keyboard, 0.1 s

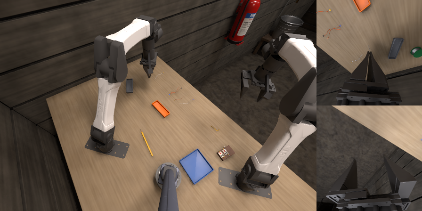R 425 507 396, -5 100 0, -97 -5 24, 75. L -48 518 554, 0 100 3, -100 -1 5, 4. Head 14 55. Camera 635, 0 82 57, 100 0 0

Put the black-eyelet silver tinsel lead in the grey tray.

L> a23 w9 q2 x2
